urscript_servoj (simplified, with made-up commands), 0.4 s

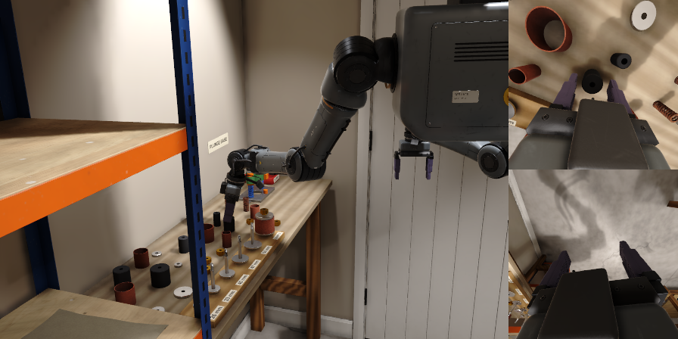R joints 30 -12 -31 74 21 -106 12, 535 9 181, 0 0 -100, 0 -100 0, 94. L joints 24 19 29 55 37 -76 24, 446 648 59, -2 24 -97, 100 7 0, 58. Torso joints 613. Base. Camera -1079 329 668, 95 14 -27, 13 -99 -4
right: servoj([0.5187, -0.2059, -0.5395, 1.2903, 0.3736, -1.8550, 0.2055])
right: rq_move(0)
left: servoj([0.4179, 0.3234, 0.4995, 0.9685, 0.6510, -1.3219, 0.4135])
left: rq_move(98)
set_torso([0.613])
set_base([0.000, 0.000, 0.0000])

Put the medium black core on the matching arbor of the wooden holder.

right: servoj([0.5174, -0.2055, -0.5386, 1.2898, 0.3735, -1.8530, 0.2049])
left: servoj([0.4397, 0.3120, 0.5392, 0.8864, 0.6063, -1.2372, 0.4332])
set_base([0.000, 0.000, 0.0002])
